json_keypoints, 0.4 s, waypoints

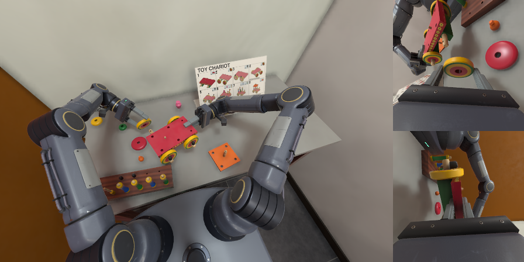R 425 -94 141, -35 94 0, -3 -1 100, 17. L 537 99 107, -54 -67 -52, 8 57 -82, 72. Base. Camera 43 -22 669, 54 -17 -82, -29 -96 0
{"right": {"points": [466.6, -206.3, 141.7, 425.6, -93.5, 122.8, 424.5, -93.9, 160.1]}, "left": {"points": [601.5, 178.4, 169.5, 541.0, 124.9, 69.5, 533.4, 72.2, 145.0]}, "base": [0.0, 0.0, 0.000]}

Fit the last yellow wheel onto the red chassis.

{"right": {"points": [466.6, -206.1, 141.1, 425.3, -93.2, 129.1, 424.7, -93.9, 156.4]}, "left": {"points": [569.8, 162.3, 160.8, 486.2, 97.2, 91.6, 497.0, 58.8, 161.5]}, "base": [0.1, -0.1, -0.001]}
